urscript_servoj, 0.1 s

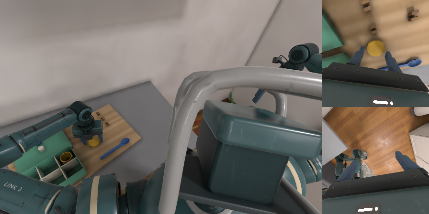R joints 13 120 0 104 122 -95 12, 330 -453 276, 0 0 -100, 0 -100 0, 110. L joints 98 65 -108 114 89 -79 47, 407 295 39, -1 0 -100, -1 -100 0, 60. Torso joints 254. Base. Camera -34 143 725, 64 -22 -74, -24 -97 9
servoj([0.2214, 2.0980, -0.0036, 1.8075, 2.1301, -1.6666, 0.2031]) # right
rq_move(0) # right
servoj([1.7125, 1.1365, -1.8776, 1.9870, 1.5586, -1.3854, 0.8290]) # left
rq_move(116) # left
set_torso([0.254])
set_base([0.000, 0.000, 0.0000])

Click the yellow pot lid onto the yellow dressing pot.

servoj([0.2235, 2.0949, -0.0081, 1.8117, 2.1265, -1.6629, 0.2049]) # right
servoj([1.6818, 1.1360, -1.8735, 1.9862, 1.5369, -1.3678, 0.8332]) # left
set_torso([0.255])
set_base([0.000, 0.000, 0.0001])
